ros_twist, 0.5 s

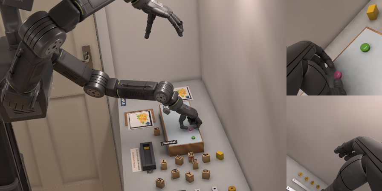R 533 -177 600, 0 0 -100, 100 0 0, 81, tips 13 -10 103, 18 89 104, 3 90 105, -11 90 102, -24 88 86. L 634 130 53, 0 0 -100, -99 12 0, 12, tips 14 -22 91, 15 -57 91, 5 -37 62, -8 -34 56, -18 -33 50. Base. Camera 424 -1541 1114, 2 89 -46, 99 -8 -11

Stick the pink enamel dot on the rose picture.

right_twist: {linear: {x: 0.000, y: 0.000, z: 0.000}, angular: {x: 0.00, y: 0.00, z: 0.00}}
right_gripper: {position: 0.081}
right_thumb: {thumb_x: 0.000, thumb_y: 0.000, thumb_z: 0.000}
right_index: {index_x: 0.000, index_y: 0.000, index_z: 0.000}
right_middle: {middle_x: 0.000, middle_y: 0.000, middle_z: 0.000}
right_ring: {ring_x: 0.000, ring_y: 0.000, ring_z: 0.000}
right_little: {little_x: 0.000, little_y: 0.000, little_z: 0.000}
left_twist: {linear: {x: 0.001, y: 0.000, z: -0.006}, angular: {x: 0.00, y: 0.00, z: 0.00}}
left_gripper: {position: 0.004}
left_thumb: {thumb_x: 0.000, thumb_y: -0.002, thumb_z: 0.001}
left_index: {index_x: 0.002, index_y: 0.018, index_z: 0.000}
left_middle: {middle_x: 0.000, middle_y: 0.000, middle_z: 0.000}
left_ring: {ring_x: 0.000, ring_y: 0.000, ring_z: 0.000}
left_little: {little_x: 0.000, little_y: 0.000, little_z: 0.000}
cmd_vel: {linear: {x: 0.000, y: 0.000}, angular: {z: 0.000}}
